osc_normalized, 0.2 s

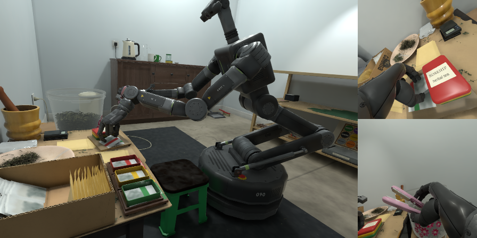R 752 -178 160, 38 86 -34, 78 -10 61, 36, tips 12 20 124, 24 72 125, 6 70 125, -10 41 61, -22 40 55. L 748 199 32, 3 3 -100, -75 -66 -5, 35, tips 15 -22 124, 24 -72 125, 6 -73 125, -10 -40 66, -22 -39 60. Base. Camera 538 1031 379, -11 -95 -28, -99 9 8

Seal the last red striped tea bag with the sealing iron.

[0.000, 0.000, 0.000, 0.000, 0.000, 0.000, 0.56, 0.000, 0.000, 0.000, 0.000, 0.000, 0.000, 0.000, 0.000, 0.000, 0.000, 0.000, 0.000, 0.000, 0.000, 0.000, -0.009, -0.004, 0.001, 0.017, -0.016, 0.000, 0.34, 0.000, 0.012, 0.006, 0.000, 0.000, 0.000, 0.000, -0.005, 0.006, 0.006, 0.000, 0.006, 0.006, 0.000, 0.006, 0.000, 0.000, 0.000]
